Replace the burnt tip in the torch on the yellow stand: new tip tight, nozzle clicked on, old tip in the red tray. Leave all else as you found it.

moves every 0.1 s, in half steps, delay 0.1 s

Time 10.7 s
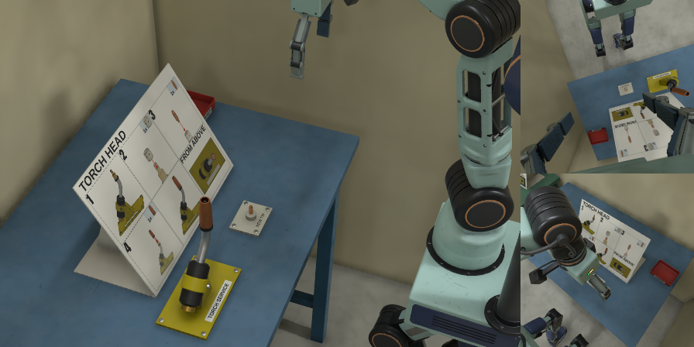C544 R526754596500600500462500407138e588693535

hold
R492504490
R480512476500504500487
R463520454500512500500
R448528439500522500473
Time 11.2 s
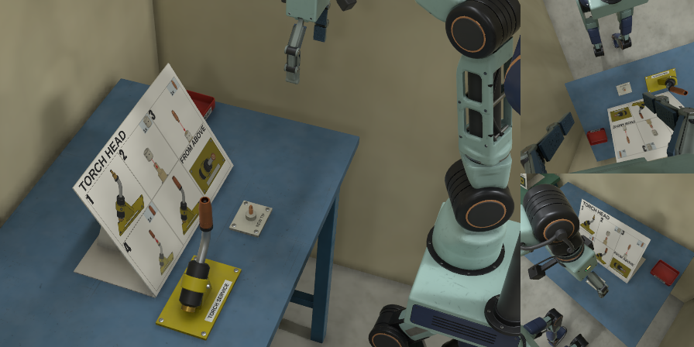C544 R520757590500600500457500410128e588693535

R440532429500530500500
R439534427500534500476
R439532427500536500500
R439532427499536503478
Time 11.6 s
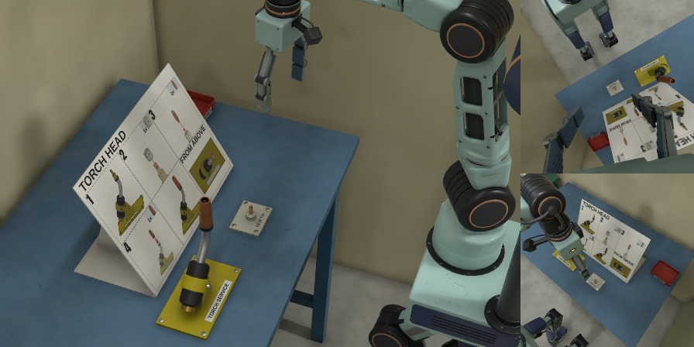C544 R508764576501600500437501422098e583693532

R439532427499536503500
R440534429499536503478
R439534427498538501500
R440532429498536501480
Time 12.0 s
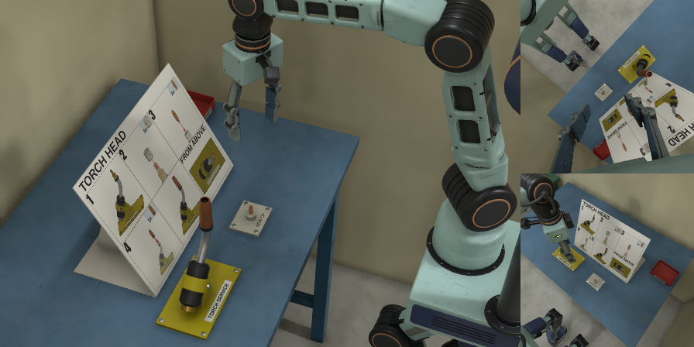C544 R495771561501600500418501442070e576695528

R439532427499536503500e455516466
R439534427501536502486
R443532432500532500500
R451528442498522501500
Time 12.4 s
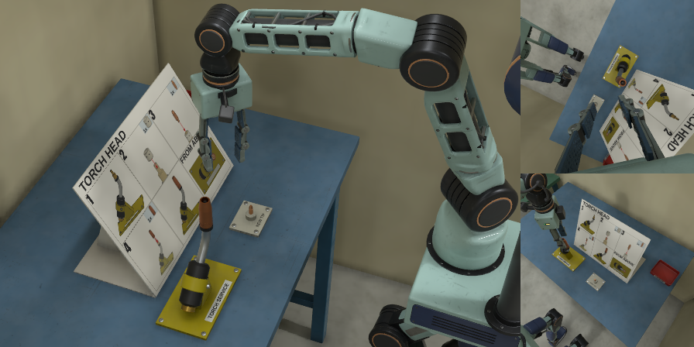C544 R480779544501600500405501468050e565700520

R464520456499512503500
R475512469
R487506484498502501500
hold
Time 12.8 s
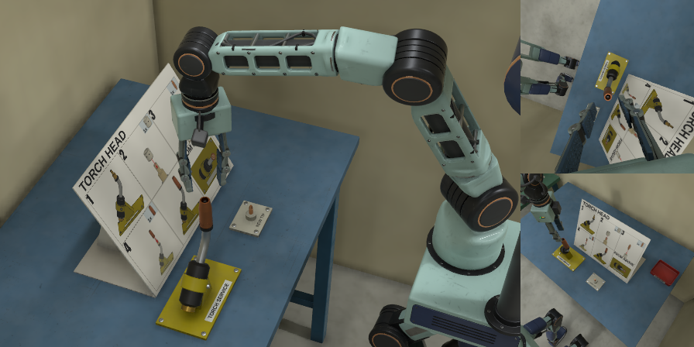C544 R475781538500600500404500471050e560702517

hold
R500500500
hold
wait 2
R500520500
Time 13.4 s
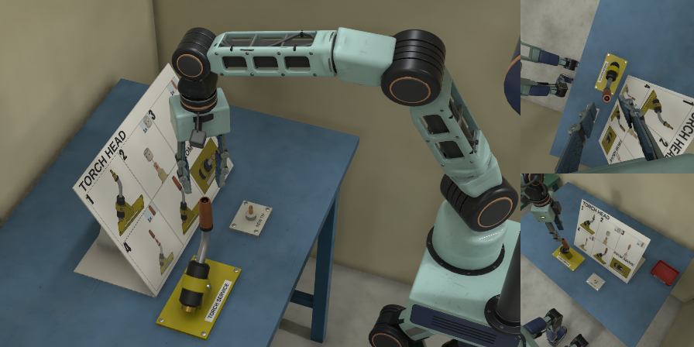C544 R475781538500600500404500471050e560702517

R500544500
R500566500
R500572500
R500568500
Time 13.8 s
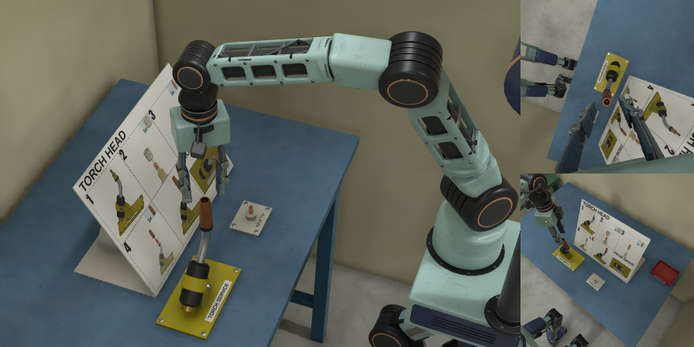C544 R475794538500600500404500471050e558704517

R500556500
R500540500
R500528500
R500512500
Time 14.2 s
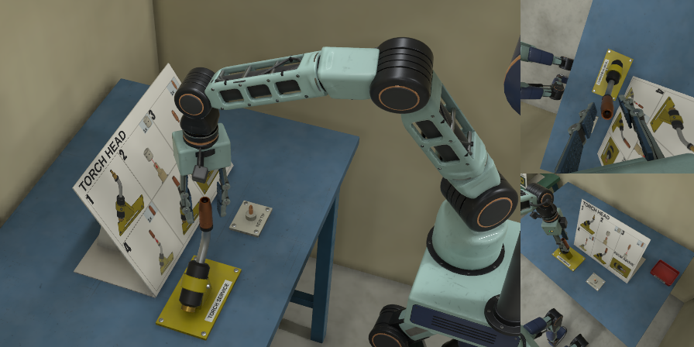C544 R475803538500600500404500471050e555705516

hold
R500500500
R500500500500500500460
R500500500500500500460
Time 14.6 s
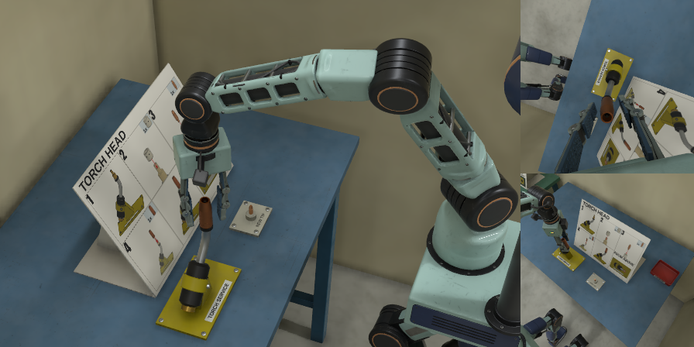C544 R475804538500600500404500471050e555705516

R500500500500500500460
R500500500500500500460
R500500500500500500471
hold
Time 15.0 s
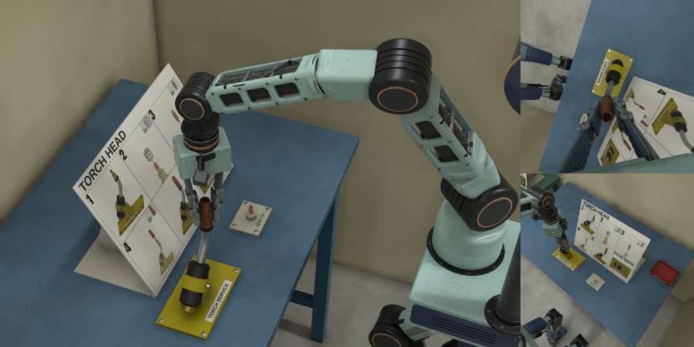C544 R475804538500600500404500471025e555705516

hold
hold
hold
hold
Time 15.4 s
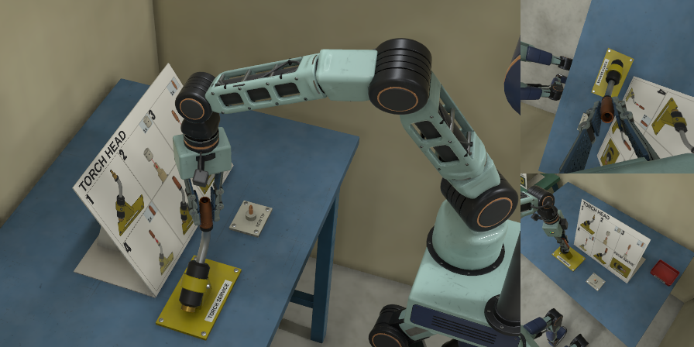C544 R475804538500600500404500471024e555705516

R500482500
R500460500
R500422500501500502500
R501398502
R505408507500506500500
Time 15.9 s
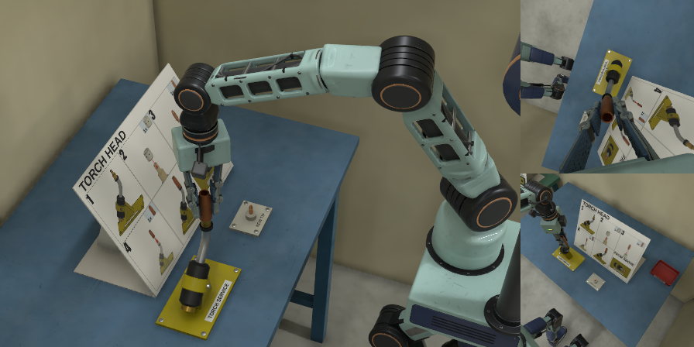C544 R475793538499600500404499471024e559703517

R510426513499512498500
R519460527499520498500
R529498540499530498500e514494503
R532542550500546500500
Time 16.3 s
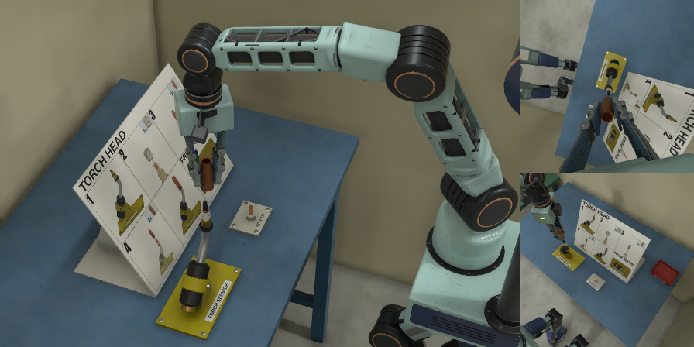C544 R478780542500600500402500483024e563701519

R535572551502560499500
R534592549502568499500
R529600540500568500500
R523604532500568500500
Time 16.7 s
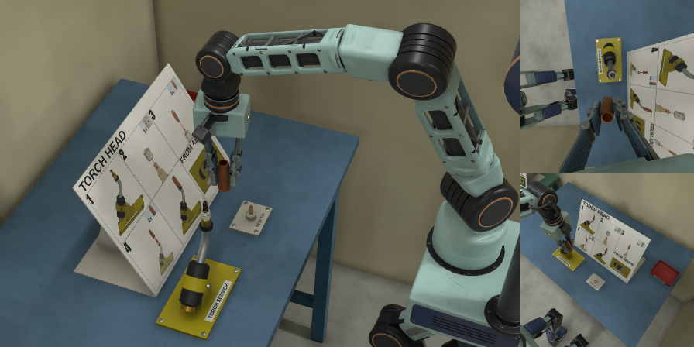C544 R486797553500600500404500528024e562702519

R519604527502566499500
R515608522502568499500
R511608517500566500500
R509610512500560500500e440544478
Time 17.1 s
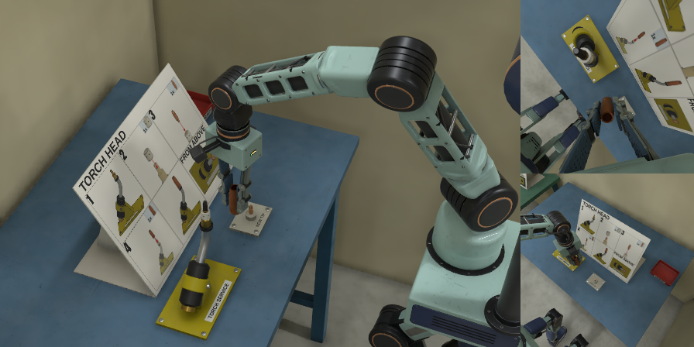C544 R490823559501600500435501576024e551708516

R507604506501550502500
R503586503503530501500
R503570501
R499548498500502500500
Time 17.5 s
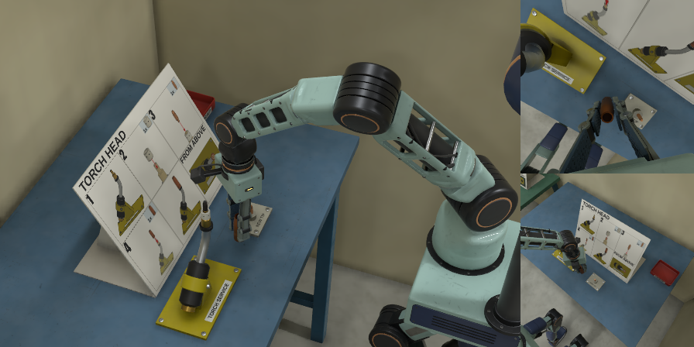C544 R490841560500600500455500589024e540717514

R500528500
hold
R500504500
hold
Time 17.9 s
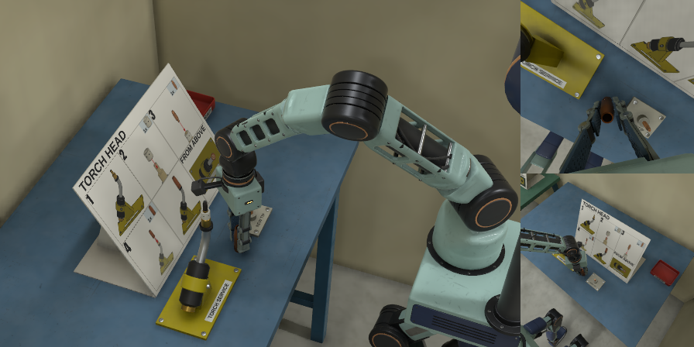C544 R490846560500600500455500590024e538719514

hold
R500504500500500500525
hold
hold
hold
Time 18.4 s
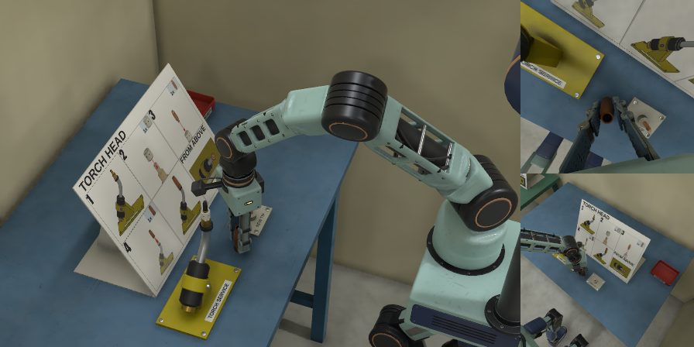C544 R490847560500600500456500590043e538719514

hold
hold
R500486500
R500464500
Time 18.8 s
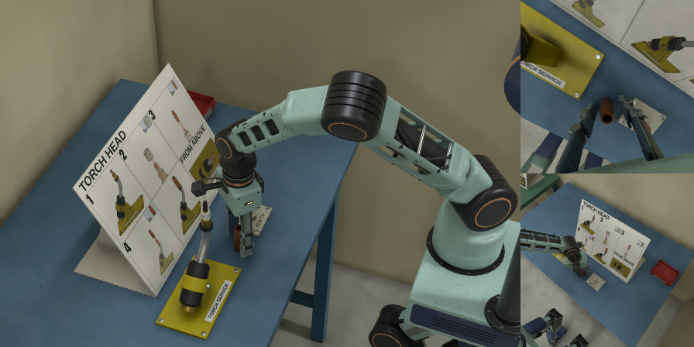C544 R490847560500600500455500590049e539718514

R500436500
R499410498
R499396498500508500497
R496394495500522500500
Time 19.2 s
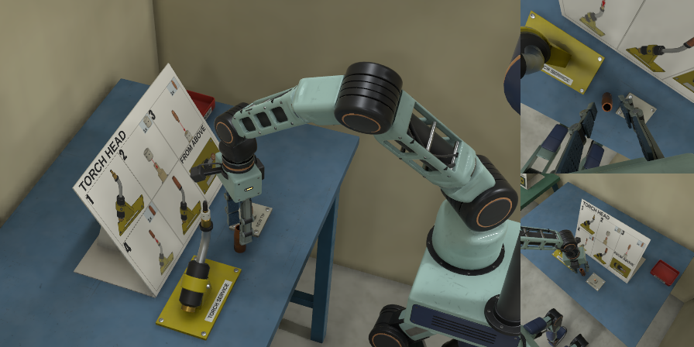C544 R490828559500600500457499591049e548711513

R492394490499532498493
R490396485499540498500
R486398480499542498496
R481398473499544498500e520494479
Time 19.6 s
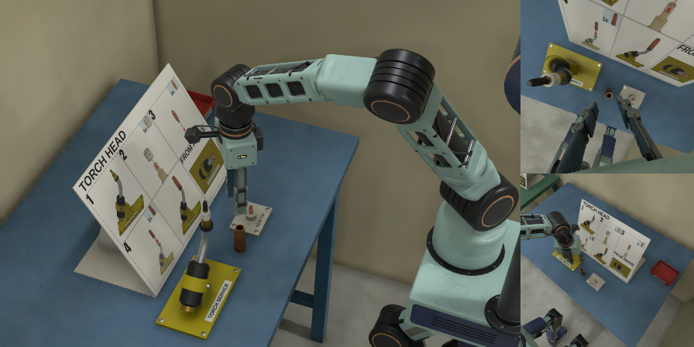C544 R489808557499600500480500598041e557705510

R475404465499544498496e511502474
R470410456499544498500
R466424451499540498497
R462448446499536498500
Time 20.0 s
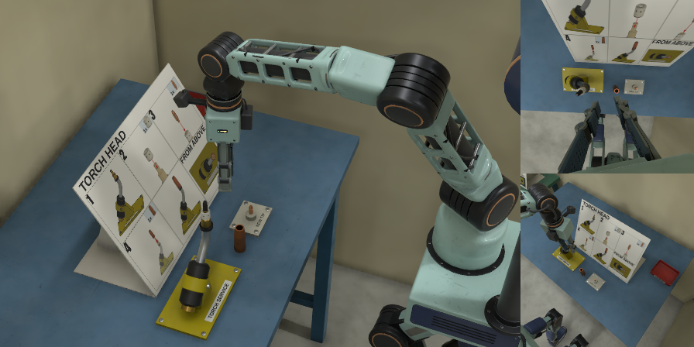C544 R483787549500600500512500599032e559706505

R462480448500532500500
R470518456500524500500
R479544469500516500500e476528471
R488560485499510498500e473532465
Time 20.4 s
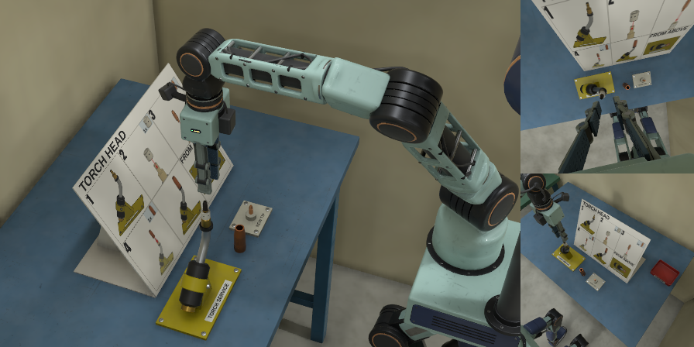C544 R476787539500600500534500594030e554711500

R496558495e481524473
R500542500e491512488
R502524499e499506496
Re501502497
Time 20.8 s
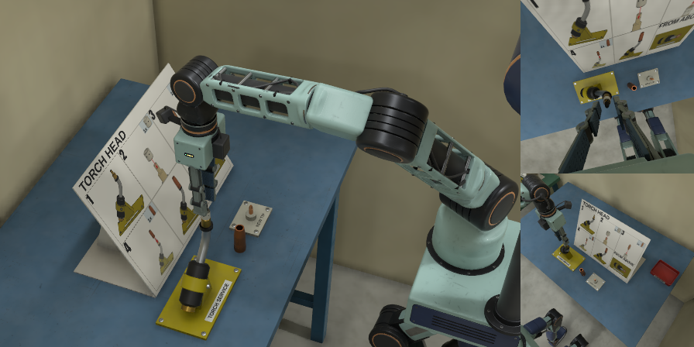C544 R475796538501600500536500593030e551715496

R500502500
hold
hold
hold
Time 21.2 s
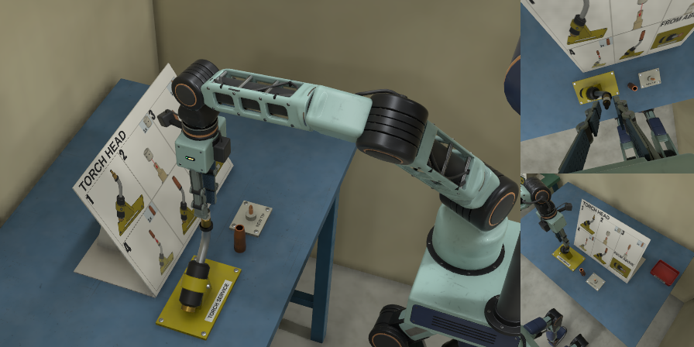C544 R475797538501600500535500594030e551715496

hold
hold
hold
R499500498
hold
R499500498500500500470
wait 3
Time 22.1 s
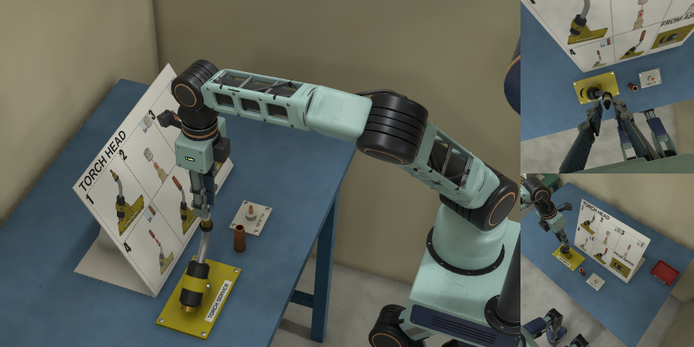C544 R475797538501600500535500594014e551715496

hold
hold
hold
hold
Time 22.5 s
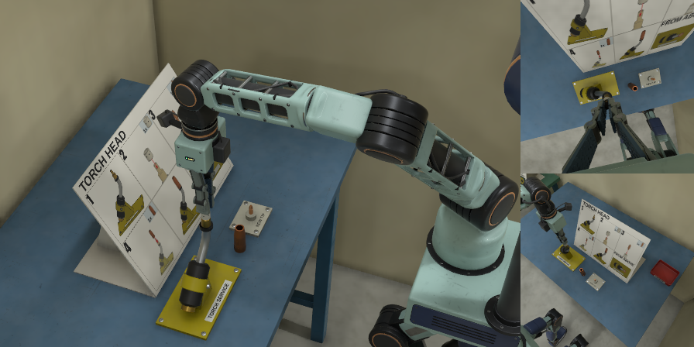C544 R475797538501600500536500593007e551715496

R500498500501492502500
R500498500501454502500
R500498500498414501500
R500498500498396501500
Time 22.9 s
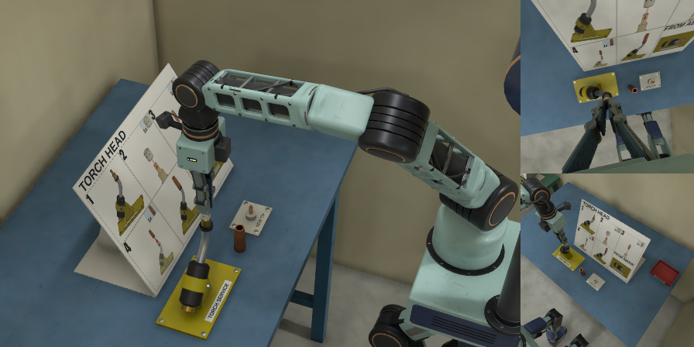C544 R475797538500600501513499599007e552712499

R500498500500392500500
R499498498500392500500
R499498498498392501500
R499498498498394501500e508486527
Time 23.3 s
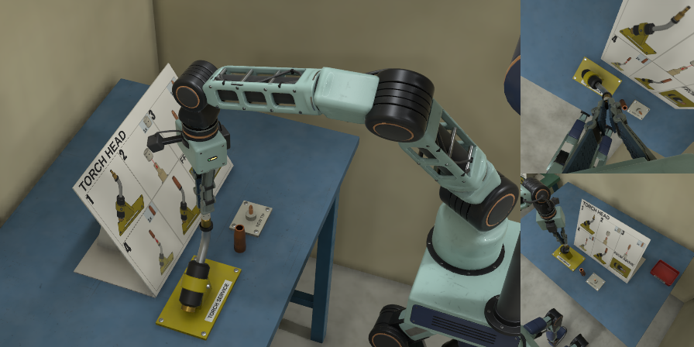C544 R475797538500600501437500578007e555708506

R499498498498394501500
R499496498498394501500
R499496498498394501500
R499496498500392500500
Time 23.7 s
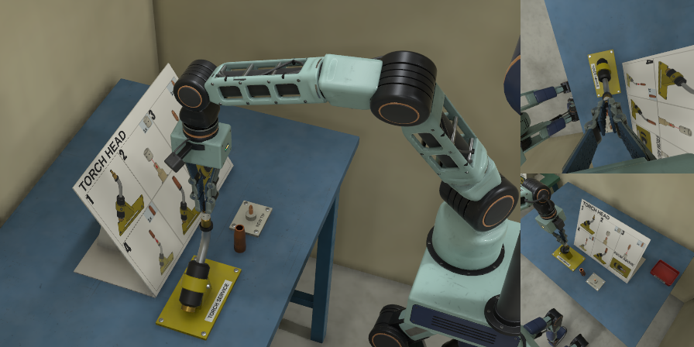C544 R475797538500600500400500508007e556706512

R499496498500394500500
R499496498498394501500
R499496498498392501500e505494517
R501496497500392500500
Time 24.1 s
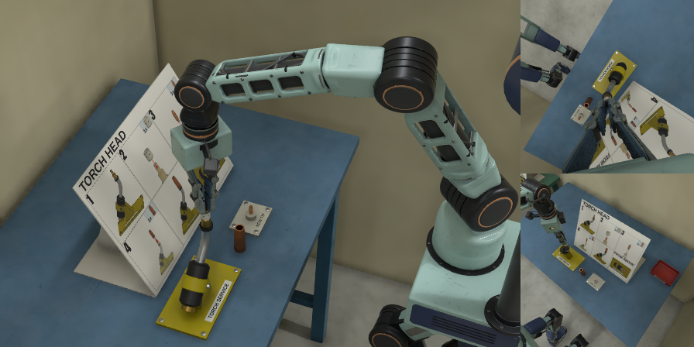C544 R475797538500600500425500434007e557704517

R501496497500392500500
R501496497498392501500
R501496497498392501500
R499496498500394500500
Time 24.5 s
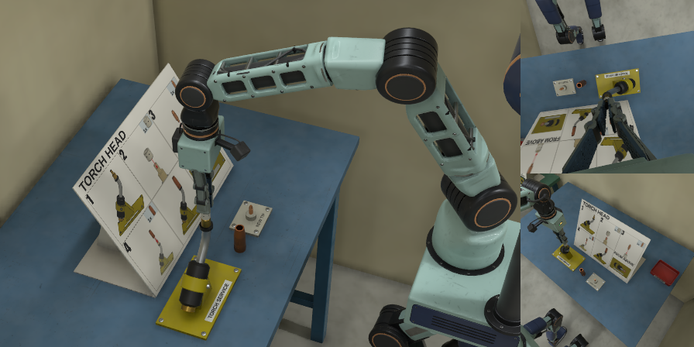C544 R475797538500600500506500400007e558703521

R499496498500394500500
R501496497500392500500
R501496497500392500500
R499494498498394501500e503498512
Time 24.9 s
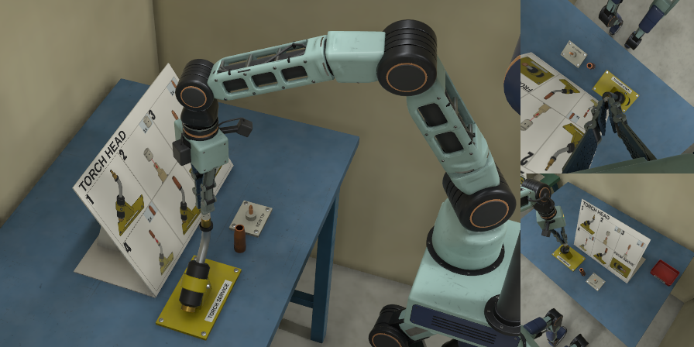C544 R475797538500600501569500428007e559702526

R499494498498392501500
R499494498501394502500
R499494498501394502500
R499494498498392501500
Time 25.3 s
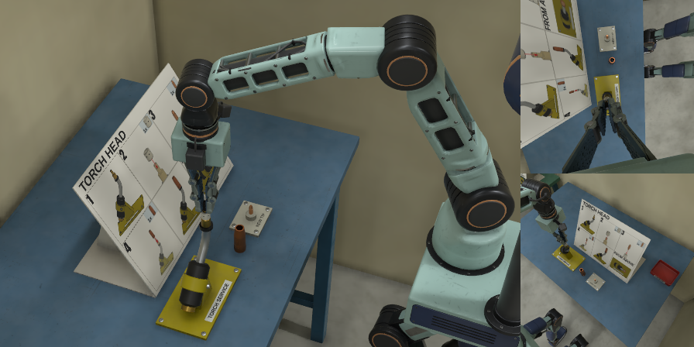C544 R475797538500600500600500500007e559702529

R499494498498392501500
R499494498501392502500
R499494498501392502500
R499494498498394501500e504498509
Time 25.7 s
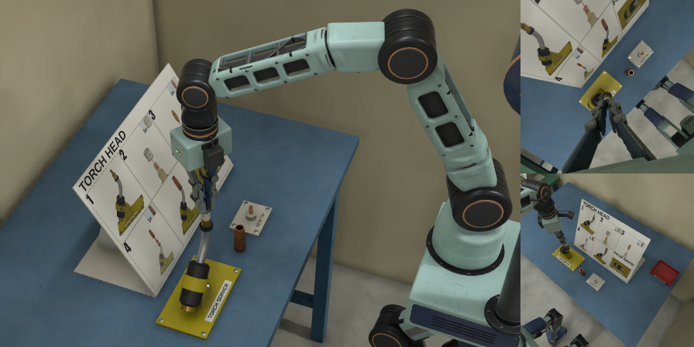C544 R475797538501600501569499573007e559702532

R499494498498400501500
R499494496501438502500
R499494496499478503500
hold
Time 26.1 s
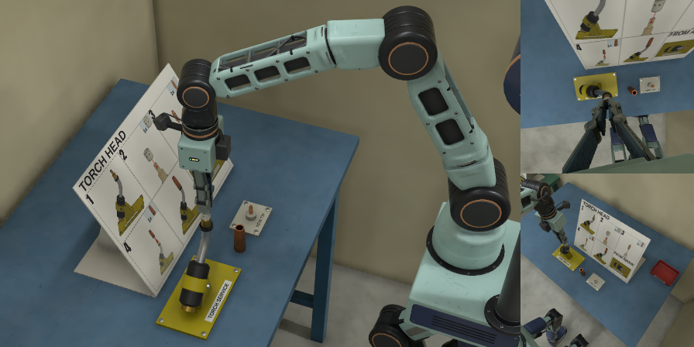C544 R475797538500600501518499598007e559702533

hold
R499494496500502500514
hold
hold
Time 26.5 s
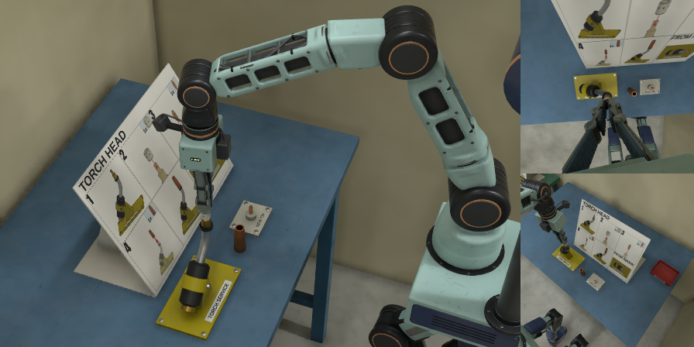C544 R475796538500600501517499599013e559702533

hold
R501502504498508501500
R501500502498546501500
R501500502500588500500
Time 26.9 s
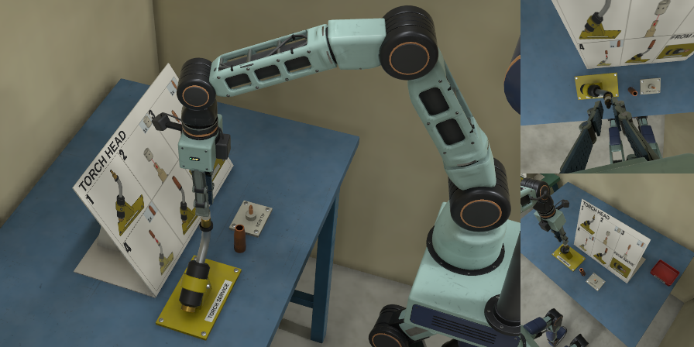C544 R475796538500600500524500597021e560702533

R499502498499608498500
R500502500499612498500
R501500502500612500500
R502500499500610500500
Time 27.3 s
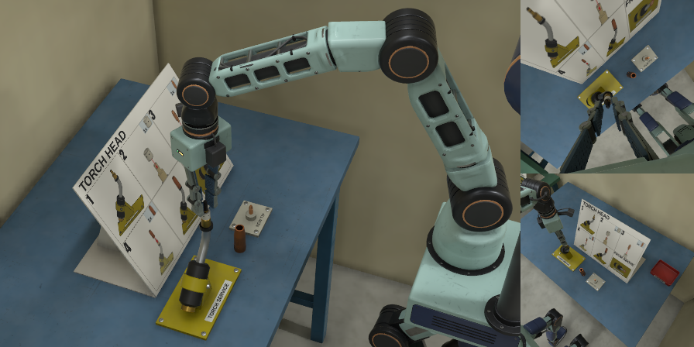C544 R475796538500600500586500550021e559702530

R500500500499610498500
R500500500499612498500
R500500500500614500500
R500500500500612500500
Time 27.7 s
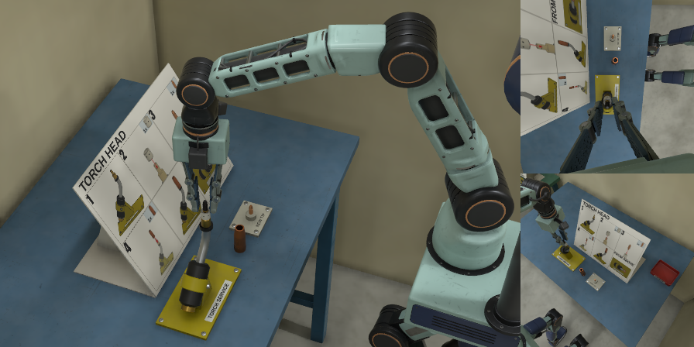C544 R475796538500600500595500470021e559702527

R500500500499612498500
R500502500499612498500
R500500500500612500500e497504475
R500500500500610500500
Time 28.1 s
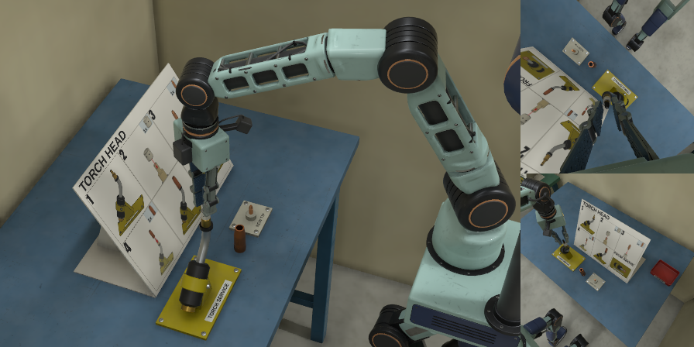C544 R475796538500600500531500405021e559702523

R499500498499610498500
R500500500499610498500
R500500500500610500500
R500500500500610500500
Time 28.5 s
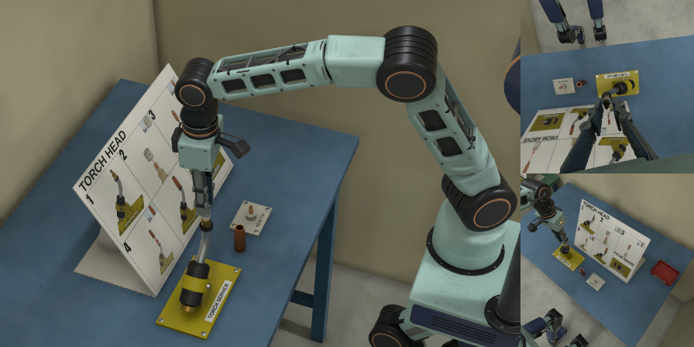C544 R475796538500600500460500408021e558703519

R501500502500612500500
R500500500500612500500e495508472
R500500500500612500500
R500502500500612500500
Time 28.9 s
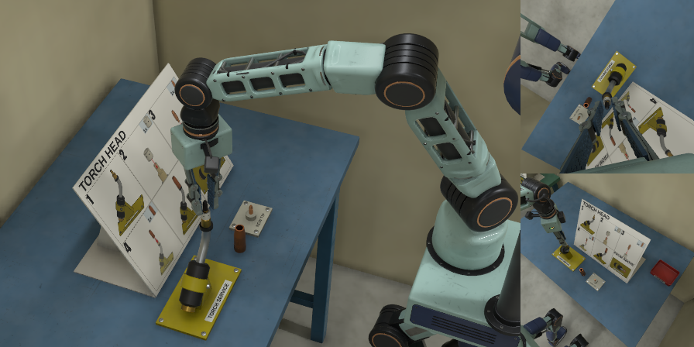C544 R475796538500600500405500468021e557705514

R501502502499612498500
R500500500499612498500
R500500500500610500500
R500500500500612500500e493514466
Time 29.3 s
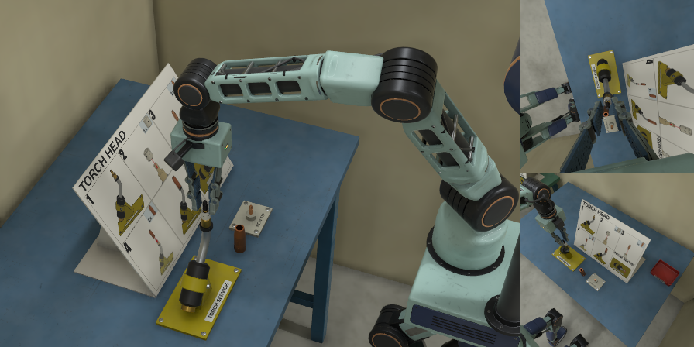C544 R475796538500600500419500558021e556707509

R500502500500610500500
R499502498502612499500
R501500502501612497500
R501500502499604498500
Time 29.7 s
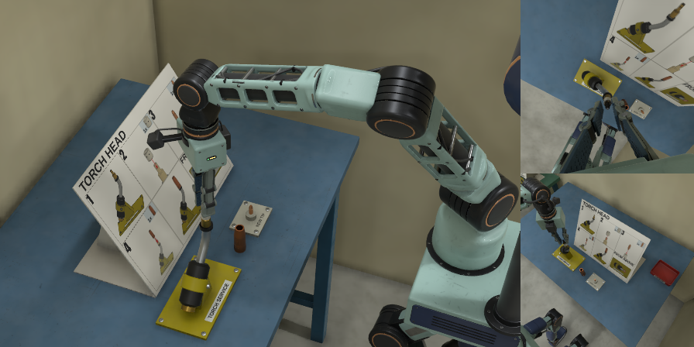C544 R475796538500600500488500599021e553710502

R498502501500566500500
R500500500500522500500
hold
R500500500
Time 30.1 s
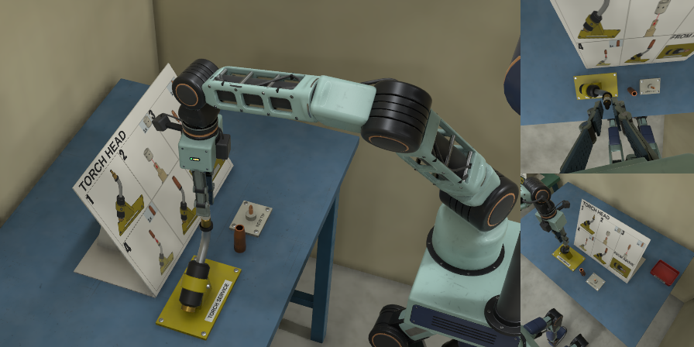C544 R475796538500600500518500598021e553712500

R499500498500498500479
hold
R500500500
hold
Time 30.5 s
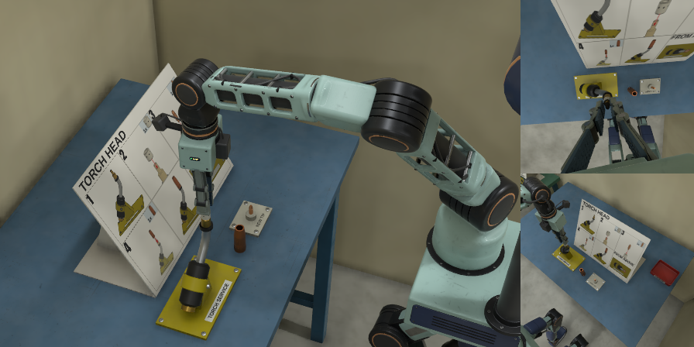C544 R475796538500600500517500599008e553712500

hold
hold
hold
hold
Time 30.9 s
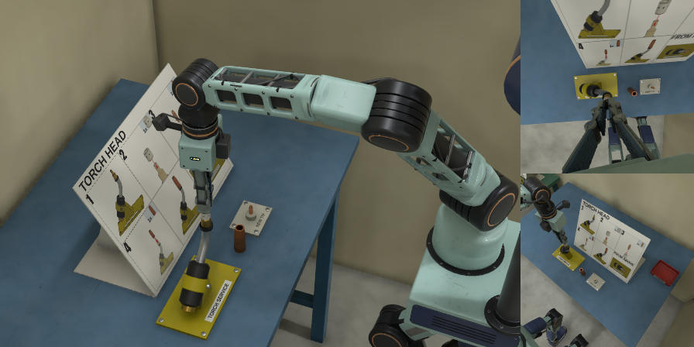C544 R475796538500600500517500599007e553712500

R500500500500494500500
R500500500500454500500
R500500500500412500500
R500500500500392500500
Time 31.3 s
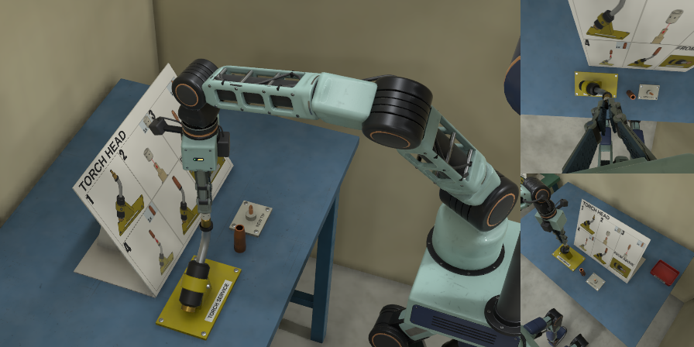C544 R475796538500600500484500599007e553710503

R500500500498388501500e511482528
R500500500498388501500
R500500500500390500500
R500500500501390502500
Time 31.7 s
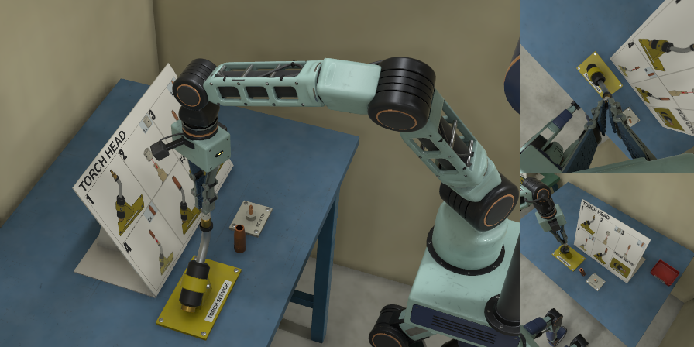C544 R475796538500600501411500545007e555707509

R500500500498388501500
R500500500498390501500
R500500500498388501500
R500500500500388500500
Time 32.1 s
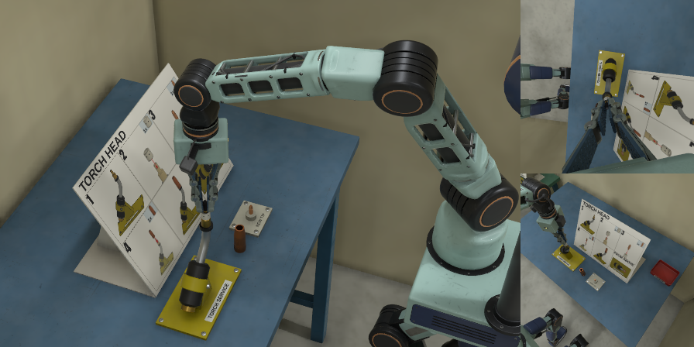C544 R475796538500600500407500464007e557704515

R500500500500388500500e505496517
R500500500498390501500
R500500500498388501500
R500500500500390500500
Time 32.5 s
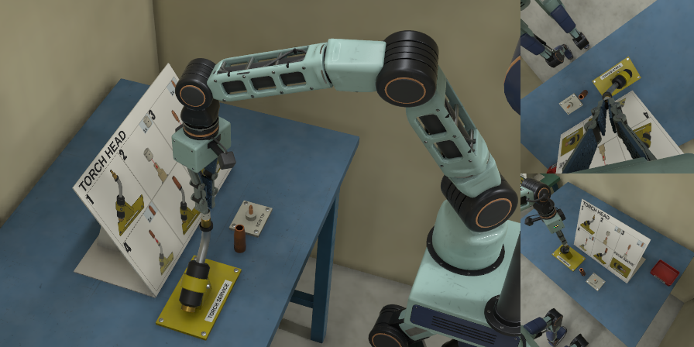C544 R475796538500600500454500411007e558703520

R500500500500390500500
R500500500500390500500
R500500500500390500500
R500500500500390500500
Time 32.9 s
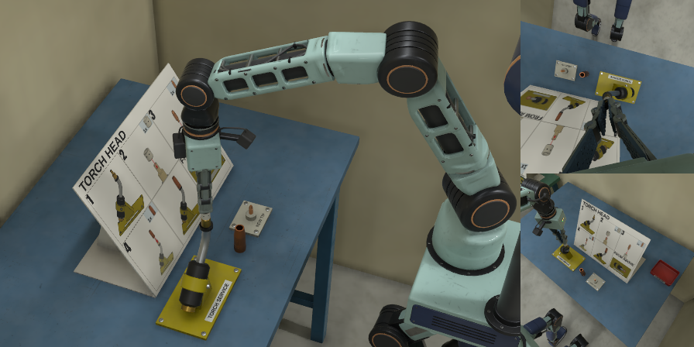C544 R475797538500600500535500406007e559702524

R500500500500390500500e500498511
R500500500500390500500
R500500500500388500500
R500500500500388500500
